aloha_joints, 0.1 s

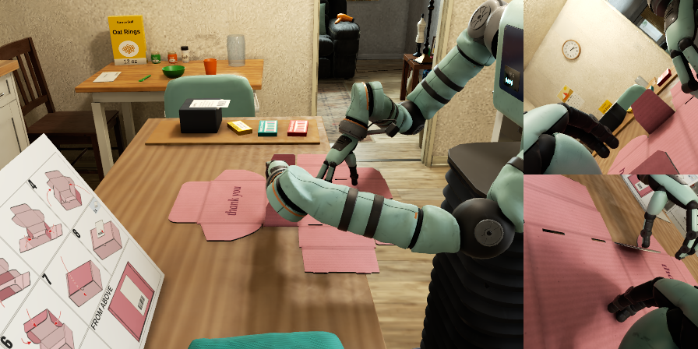R joints 32 21 -36 115 60 -104 55, 423 -37 878, -8 1 -100, 83 56 -6, 74, tips 13 -4 105, 18 83 105, 4 82 105. L joints 42 17 -9 69 111 -80 -47, 565 56 918, 14 -57 -81, -18 79 -58, 45, tips 12 -10 105, 18 -68 105, 3 -68 105. Torso joints 272. Base. Camera 565 925 1363, 3 -90 -42, -100 -2 -2
[0.733, 0.300, -0.159, 1.201, 1.946, -1.404, -0.818, 0.56, 0.012, -0.010, 0.105, 0.018, -0.068, 0.105, 0.003, -0.068, 0.105, 0.565, 0.374, -0.623, 2.000, 1.044, -1.821, 0.965, 0.91, 0.013, -0.004, 0.105, 0.018, 0.083, 0.105, 0.004, 0.082, 0.105, 0.272, 0.000, 0.000, 0.000]

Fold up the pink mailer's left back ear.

[0.763, 0.263, -0.187, 1.118, 1.921, -1.407, -0.867, 0.54, 0.013, -0.012, 0.105, 0.018, -0.068, 0.105, 0.003, -0.068, 0.105, 0.567, 0.371, -0.626, 1.979, 1.056, -1.824, 0.963, 0.92, 0.013, -0.004, 0.105, 0.018, 0.082, 0.105, 0.004, 0.083, 0.107, 0.271, 0.000, 0.000, 0.000]
